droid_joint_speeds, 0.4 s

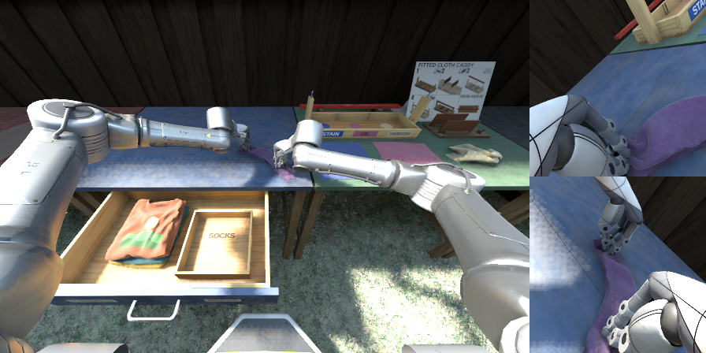R joints 61 43 -64 110 42 -68 56, 676 -63 819, 2 1 -100, 91 42 2, 0, tips 19 53 132, 28 57 137, 6 43 131, -11 51 131. L joints 84 44 -97 87 50 -36 67, 797 91 820, 9 -4 -99, -93 36 -10, 0, tips 18 -49 132, 26 -60 136, 5 -58 134, -12 -53 131. Torso joints 600. Base. Head 0 45. Camera 138 0 1301, 70 0 -71, 0 -100 0

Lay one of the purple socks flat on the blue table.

[0.12, 0.08, 0.10, 0.12, 0.18, -0.13, -0.01, 0.95, -0.017, -0.123, 0.056, 0.017, 0.083, 0.030, 0.006, 0.060, 0.018, 0.000, 0.033, 0.000, 0.00, 0.00, 0.00, 0.00, 0.00, 0.00, 0.00, 1.00, 0.000, 0.000, 0.000, 0.000, 0.000, 0.000, 0.000, 0.000, 0.000, 0.000, 0.000, 0.000, 0.000, 0.000, 0.000, 0.000, 0.00, 0.00]
